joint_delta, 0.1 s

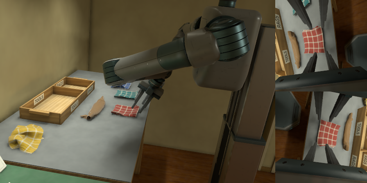R joints 43 81 -95 141 15 -50 -7, 365 -335 57, 43 19 -88, 90 0 44, 37. L joints 64 -15 -110 107 39 -97 35, 365 -211 57, 43 -9 -90, -90 1 -43, 36. Torso joints 802. Base. Camera 253 1049 604, 9 -94 -34, -99 -13 10

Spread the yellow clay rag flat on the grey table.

R634458545495822380345500 L538571601524629535420500 B500500500
